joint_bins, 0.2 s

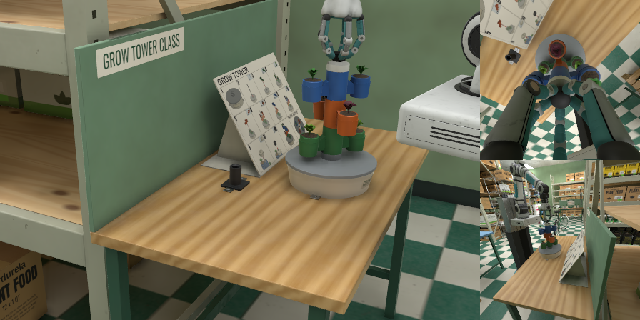R joints 14 5 119 0 56 170, 474 -104 359, 0 0 -100, -100 8 0, 28, tips 0 -20 146, 20 -7 146, 14 18 147, -14 19 146, -20 -6 146. Torso joints 713. Base. Camera -259 1232 655, 57 -73 -37, -78 -62 2

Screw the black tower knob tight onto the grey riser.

128 129 128 128 128 125 23 128 119 132 140 124 135 136 138 136 120 138 134 115 124 136 128 128 128 128
